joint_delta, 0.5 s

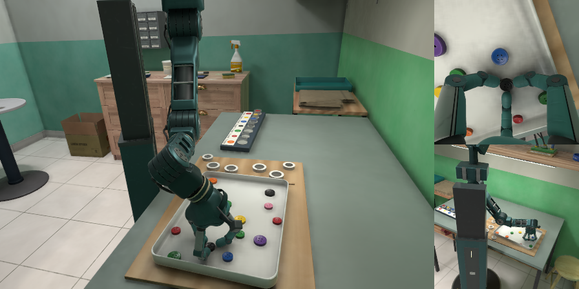R joints 102 34 67 41 -105 88, 49 -474 16, 0 0 -100, -100 1 0, 26, tips 0 -22 137, 18 11 137, -18 11 136. Torso joints 749. Base. Camera -19 -975 509, 17 90 -41, 98 -21 -4

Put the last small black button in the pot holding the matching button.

R500500500500500500478t500506498i492495497m507496498 B500500500
